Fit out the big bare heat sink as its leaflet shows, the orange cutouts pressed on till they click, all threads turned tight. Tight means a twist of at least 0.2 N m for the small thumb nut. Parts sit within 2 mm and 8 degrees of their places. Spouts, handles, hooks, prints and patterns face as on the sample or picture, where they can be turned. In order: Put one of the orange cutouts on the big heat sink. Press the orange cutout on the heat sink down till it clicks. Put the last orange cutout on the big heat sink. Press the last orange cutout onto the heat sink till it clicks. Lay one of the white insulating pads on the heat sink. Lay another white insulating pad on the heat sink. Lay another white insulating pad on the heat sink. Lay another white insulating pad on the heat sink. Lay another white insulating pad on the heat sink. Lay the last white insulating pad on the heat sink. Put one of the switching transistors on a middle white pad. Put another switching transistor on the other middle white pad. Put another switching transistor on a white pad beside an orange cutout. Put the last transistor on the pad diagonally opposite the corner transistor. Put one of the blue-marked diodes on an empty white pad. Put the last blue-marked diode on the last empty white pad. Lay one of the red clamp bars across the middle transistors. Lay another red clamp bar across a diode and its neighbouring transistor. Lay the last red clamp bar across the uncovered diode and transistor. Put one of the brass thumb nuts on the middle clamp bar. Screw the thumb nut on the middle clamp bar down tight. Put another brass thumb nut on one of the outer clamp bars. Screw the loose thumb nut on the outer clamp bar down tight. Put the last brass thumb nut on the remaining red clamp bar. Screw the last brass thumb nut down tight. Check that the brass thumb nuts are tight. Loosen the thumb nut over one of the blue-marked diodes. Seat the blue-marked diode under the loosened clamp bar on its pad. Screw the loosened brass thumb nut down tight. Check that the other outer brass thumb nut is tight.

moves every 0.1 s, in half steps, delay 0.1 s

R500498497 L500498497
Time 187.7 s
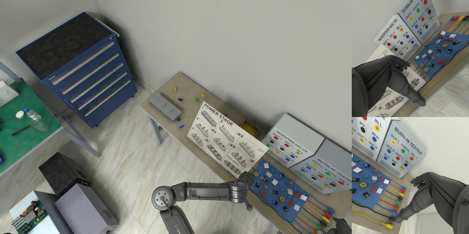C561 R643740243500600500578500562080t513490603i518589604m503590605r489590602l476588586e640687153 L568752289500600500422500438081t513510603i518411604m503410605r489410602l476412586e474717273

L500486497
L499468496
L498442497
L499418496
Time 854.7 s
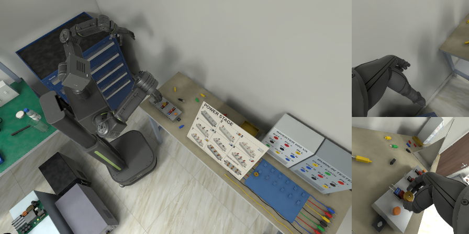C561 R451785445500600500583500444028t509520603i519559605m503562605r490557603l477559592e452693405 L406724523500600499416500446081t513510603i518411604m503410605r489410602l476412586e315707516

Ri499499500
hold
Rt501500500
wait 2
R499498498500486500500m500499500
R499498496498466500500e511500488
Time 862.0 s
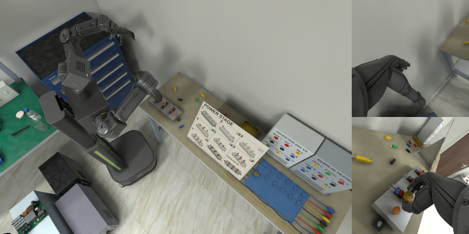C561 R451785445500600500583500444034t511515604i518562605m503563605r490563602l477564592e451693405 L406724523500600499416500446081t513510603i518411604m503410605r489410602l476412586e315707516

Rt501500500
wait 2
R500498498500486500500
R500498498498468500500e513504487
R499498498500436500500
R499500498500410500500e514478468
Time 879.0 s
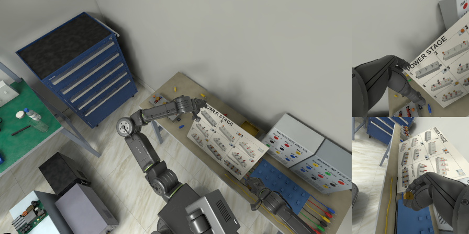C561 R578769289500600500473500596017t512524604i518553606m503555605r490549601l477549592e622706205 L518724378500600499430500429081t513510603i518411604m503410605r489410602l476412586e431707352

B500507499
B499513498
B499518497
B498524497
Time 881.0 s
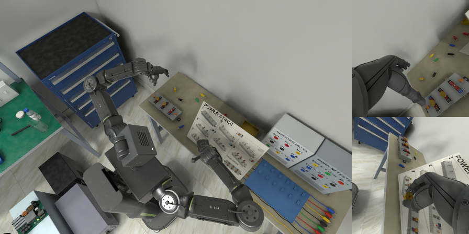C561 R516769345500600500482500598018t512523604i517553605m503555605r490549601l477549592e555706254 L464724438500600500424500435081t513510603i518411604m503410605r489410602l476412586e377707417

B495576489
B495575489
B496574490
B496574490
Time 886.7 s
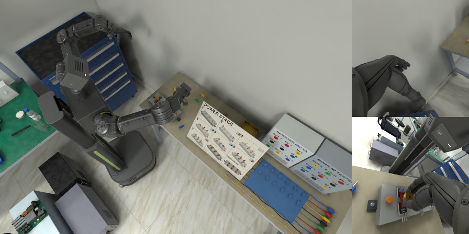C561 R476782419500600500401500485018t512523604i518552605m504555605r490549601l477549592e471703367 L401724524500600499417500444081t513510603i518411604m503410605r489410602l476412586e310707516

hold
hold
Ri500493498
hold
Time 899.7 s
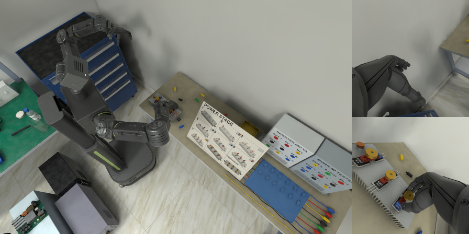C561 R475785419500600498548502588034t513516604i518563605m503563605r490563602l476564592e468698338 L401724524500600499417500444081t513510603i518411604m503410605r489410602l476412586e310707516

R504498501504418501500e501524480
R504496501504424501500e506550477
R502498501502412499500e512590476
R501498498502394501500
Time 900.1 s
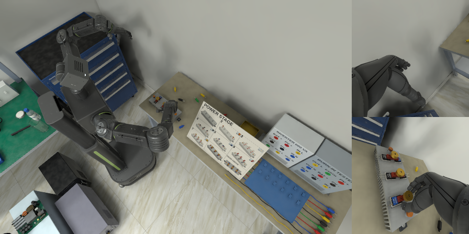C561 R476785420500600499501501600034t513516604i518563605m503563605r490563602l476564592e467703333 L401724524500600499417500444081t513510603i518411604m503410605r489410602l476412586e311707516

R499498496502376501500
R499498498503366503500
R498496499503362503500e528532590
R498498501501360502500e524514606
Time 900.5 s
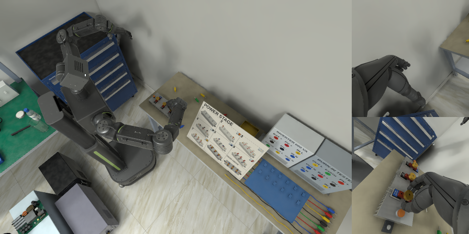C561 R476785419500600499436501577034t513516604i518563605m503563605r490563602l476564592e471717335 L401724524500600500417500444081t513510603i518411604m503410605r489410602l476412586e311707516

R498498501502362501500e520496621
R495500503502366501500e506444642
R498498501500388500500t500504500i500495500m500495500r500495500l500496500e491410644
R502496499499428498500t500510500i500490500m500489500r500489500l500491500e484414608
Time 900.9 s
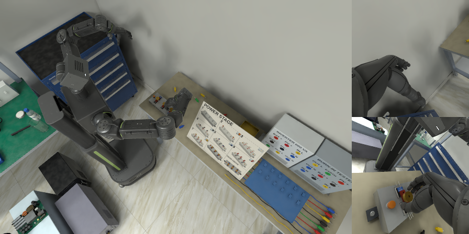C561 R475785420499600501401499517034t513516604i518563605m503563605r490563602l476564592e474717354 L401724524500600500417500444081t513510603i518411604m503410605r489410602l476412586e310707516

Rt500503500i500499500m500499500r500494500l500494500
Rt500509498i500496499m500498499r500495500l501495500
R502500494499520498500t501514496i500495498m500499498
R499500496499564498500t502518495i500490498m501494499r500497500l500496500e509528434
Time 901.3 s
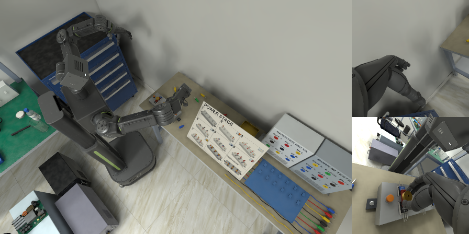C561 R476784420499600500401499485022t512523604i518556605m503557605r489554602l477556592e472707367 L401724524500600499417500444081t513510603i518411604m503410605r489410602l476412586e310707516

R497500495498606499500t502517495i500491498m501495499e509550385
R497500495500632500500t503516495e501564352
R498498493500640500500m500498499e489548359
R497498495502642499500t505517495
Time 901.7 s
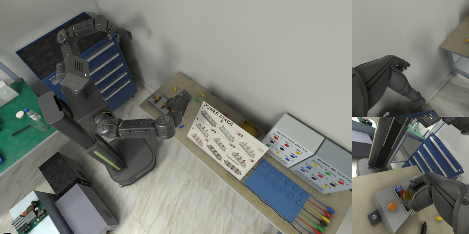C561 R476785420500600499409501542018t511524604i518555605m504554605r489552602l477553592e474712352 L401724524500600499417500444081t513510603i518411604m503410605r489410602l476412586e310707516

R497498497502638501500t505516495i499491497m500497499
R497500497502634501500e473496414
R496500499502626501500e477492438
R494500498502618501500e482500456
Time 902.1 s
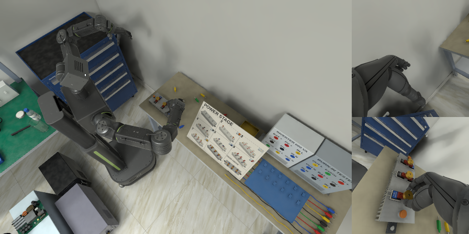C561 R476785419500600498467502594018t511526603i518556605m504555605r489552602l476553592e470714333 L401724524500600499417500444081t513510603i518411604m503410605r489410602l476412586e310707516

R494498500502612499500
R494500500502614501500t505514496i499489497m500495499
R496500501502624499500
R498498501503634497500
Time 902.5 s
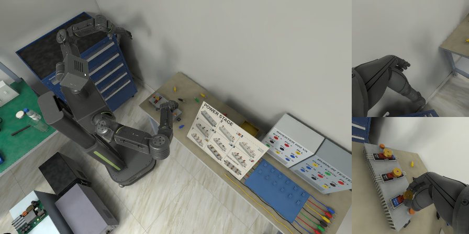C561 R475785419499600498532502595018t512526603i518557605m503556605r489552602l476553592e467714327 L401724524500600499417499444081t513510603i518411604m503410605r489410602l476412586e310707516

R499498504503640497500
R499498504503642497500e533492610
R497500505502640499500e526440647
R497500503501640498500e504384683
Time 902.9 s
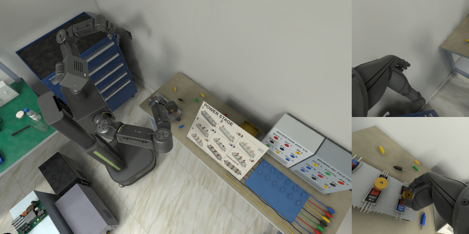C561 R475785420498600499591502542018t513525604i518556605m503554605r489552602l476553592e471717337 L401724523500600500417500444081t513510603i518411604m503410605r489410602l476412586e310707516

R499498502499640496500e478366695
R502498501497642495500e459382683
R502498499497642497500e445414663
R502498499499624498500e446440629
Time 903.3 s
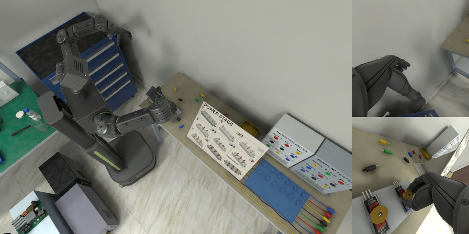C561 R475785420499600500593501463017t513525604i518556605m503554605r489552602l476553592e470698366 L401724524500600500417500444081t513510603i518411604m503410605r489410602l476412586e311707516

R502498499499594498500e455462592
R502498501501558498500
Re484492529
hold
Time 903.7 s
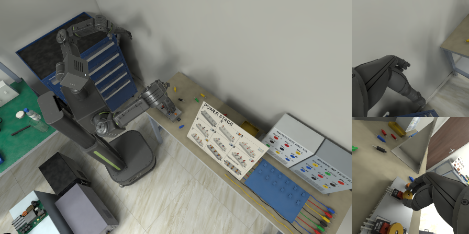C561 R475785420500600500562500422018t513525604i518556605m503554605r489552602l476553592e463690383 L401724524500600499417500444081t513510603i518411604m503410605r489410602l476412586e311707516

hold
hold
R502498499500502500500t502512496i499492498m500497498
R502498499500504500500t501504499i500497499m500499499e493494511
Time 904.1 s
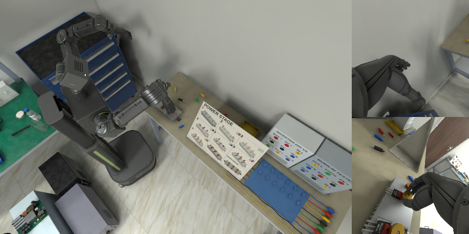C561 R475785420500600500561500420018t513525604i518556605m503554605r489552602l476553592e462690385 L401724524500600500417500444081t513510603i518411604m503410605r489410602l476412586e311707516

Rt500499500i500501500m500501500r500501500l500501500
Rm500501500r500502500l500502500
Rt501499500i500502500m500502500r500503500l500503500
Rt501498500i500502500m500502500r500503500l500503500
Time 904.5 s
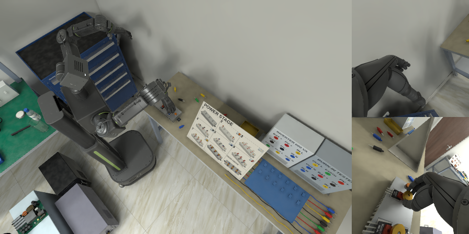C561 R476784420499600500559500419021t512523604i518558605m503556605r489553602l476554592e461689386 L401724524500600499417500444081t513510603i518411604m503410605r489410602l476412586e311707516

Rt501494500i500505500m500506500r500507500l500507500
Rt500493500i500504500r500508500l500510500
Rt500495500m500504500r500507500
Rl500504499
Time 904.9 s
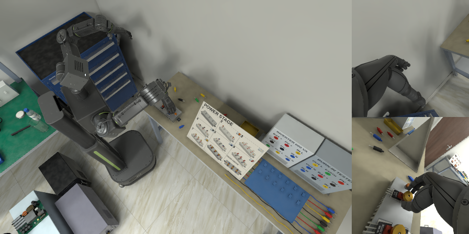C561 R476784420500600500559500419032t513517604i518562605m503561605r489561602l476563592e461689386 L401724524500600499417500444081t513510603i518411604m503410605r489410602l476412586e311707516

hold
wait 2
R499500498501486498500l501499500
R499500496501466498500
R499500496501428498500
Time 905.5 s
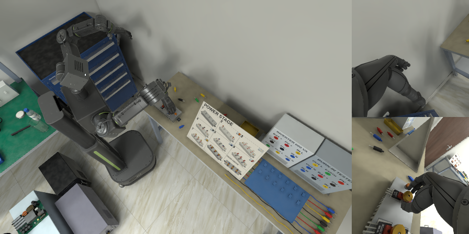C561 R476784420500600500560500420034t513516604i518563605m503562605r489564602l477565591e461688386 L401724524500600499417500444081t513510603i518411604m503410605r489410602l476412586e310707516

R499500496500396500500
R497500497500372500500e517486426
R497498497499364502500e535510391
R497498497501362502500e543532358
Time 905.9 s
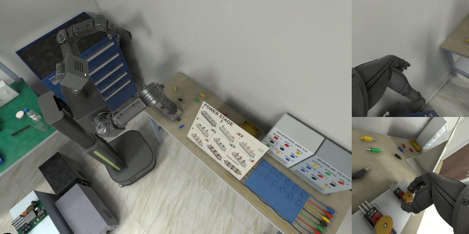C561 R476785420500600500592499461034t513516604i518563605m503562605r489564602l477564591e461685380 L401724524500600499417500444081t513510603i518411604m503410605r489410602l476412586e310707516

R497500497502362501500e542552337
R497500495502360501500e528562330
R497500495502362499500e513566338
R500498494502370501500e499558361
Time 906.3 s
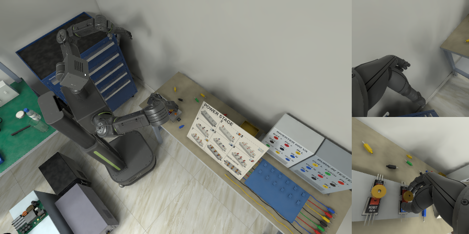C561 R475785420499600499592501540034t513516604i518563605m503562605r489564602l477564591e468691355 L401724524500600499417500444081t513510603i518411604m503410605r489410602l476412586e310707516

R502498494502378501500
R501498496502392501500
R502498499504406501500
R504498501504418499500e502528478
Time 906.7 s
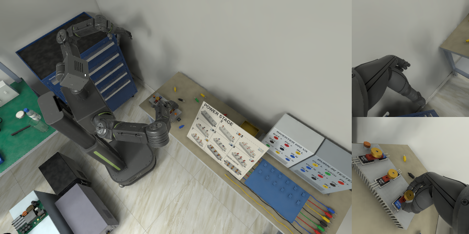C561 R475785419500600498541502591034t513516604i518563605m503562605r489564602l477564591e467699336 L401724524500600500417500444081t513510603i518411604m503410605r489410602l476412586e311707516

R504498501504422499500e507556473
R504498501502412499500e513594472
R501498498502398501500
R499498496501382502500
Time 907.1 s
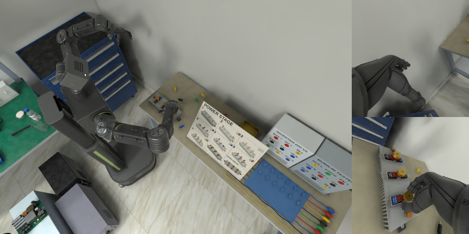C561 R476785420501600499501501600034t513516604i518563605m503562605r489564602l477564591e468707332 L401724524500600499417500444081t513510603i518411604m503410605r489410602l476412586e311707516

R499496498501370502500
R498496499501362502500e527532586
R498496501502360501500e526516606
R498498501502362501500e521498619
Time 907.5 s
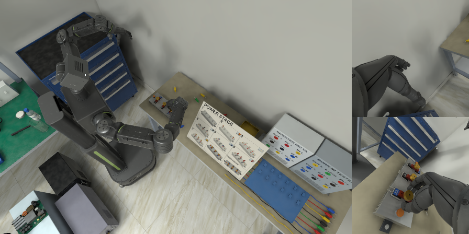C561 R476785419501600499430501571034t513516604i518563605m503562605r489564602l477564591e472718338 L401724524500600500417500444081t513510603i518411604m503410605r489410602l476412586e311707516

R495500503502364501500e509454639
R498500501500384500500t500504500i500496500m500496500r500495500l500495500e493414645
R502496499499424498500t500509500i500491500m500491500r500490500l500489500e486414610
Rt500502500i500499500m501500500r500495500l500495500
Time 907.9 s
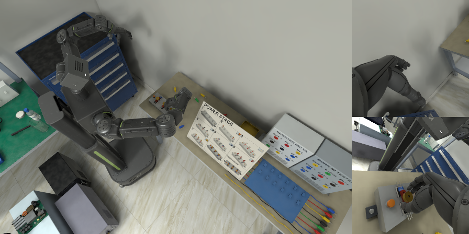C561 R475785420499600501400499509034t513516604i518563605m503562605r489563602l477564591e474713359 L401724524500600500417500444081t513510603i518411604m503410605r489410602l476412586e310707516

Rt500507499i500497500m501499500r500495500l500497500
R502498494499516498500t501514496i500494498m500497499r500496500l500498500
R499502496498560499500t502519494i499490497m500494498e507526440
R499500498500602500500t502517495m500495499e508548389
